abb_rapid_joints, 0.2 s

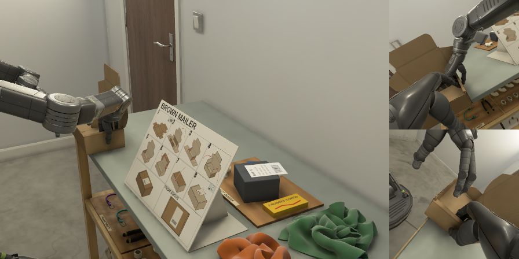R joints 71 35 -84 77 109 -60 -64, 488 -103 863, 0 1 -100, -8 100 1, 3, tips 15 40 123, 20 58 125, 3 57 124, -13 56 121, -28 55 109. L joints 57 17 -86 123 5 -92 95, 382 -68 928, 24 -26 -94, -96 6 -26, 96, tips 15 19 120, 21 -98 126, 4 -101 126, -13 -101 121, -28 -99 105. Torso joints 327. Base. Camera 50 -1635 1571, 43 81 -39, 88 -47 -1
T_ROB_R: MoveAbsJ [70.9,34.9,-84.3,77.2,108.7,-60.2,-63.8], vmax, fine, tool0;
T_ROB_R: g_MoveTo 3.1;
T_ROB_R: Set_thumb [15.5,39.6,122.7];
T_ROB_R: Set_index [20.0,58.3,125.2];
T_ROB_R: Set_middle [3.5,57.1,124.0];
T_ROB_R: Set_ring [-12.8,56.2,120.7];
T_ROB_R: Set_little [-28.1,55.2,109.3];
T_ROB_L: MoveAbsJ [57.0,17.0,-86.5,123.3,5.0,-92.3,94.6], vmax, fine, tool0;
T_ROB_L: g_MoveTo 96.0;
T_ROB_L: Set_thumb [15.3,18.7,119.9];
T_ROB_L: Set_index [21.1,-98.4,125.7];
T_ROB_L: Set_middle [4.2,-101.0,125.6];
T_ROB_L: Set_ring [-12.6,-100.8,121.4];
T_ROB_L: Set_little [-28.1,-99.0,105.1];
Set_torso [327.0];
Set_base [0.0,0.0,0.0];

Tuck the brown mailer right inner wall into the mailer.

T_ROB_R: MoveAbsJ [71.0,34.9,-84.3,77.3,108.6,-60.2,-63.7], vmax, fine, tool0;
T_ROB_R: g_MoveTo 0.1;
T_ROB_R: Set_thumb [16.8,65.7,109.7];
T_ROB_R: Set_index [20.2,41.8,118.7];
T_ROB_R: Set_middle [4.4,47.2,119.0];
T_ROB_R: Set_ring [-12.5,55.2,120.3];
T_ROB_R: Set_little [-28.1,55.1,109.2];
T_ROB_L: MoveAbsJ [56.9,16.3,-87.9,121.5,3.5,-87.4,94.5], vmax, fine, tool0;
T_ROB_L: g_MoveTo 85.6;
T_ROB_L: Set_thumb [15.3,7.7,124.8];
T_ROB_L: Set_index [21.1,-88.4,125.7];
T_ROB_L: Set_middle [4.2,-90.0,125.6];
T_ROB_L: Set_ring [-12.6,-88.8,121.4];
T_ROB_L: Set_little [-28.1,-95.0,107.2];
Set_base [0.0,0.1,0.0];
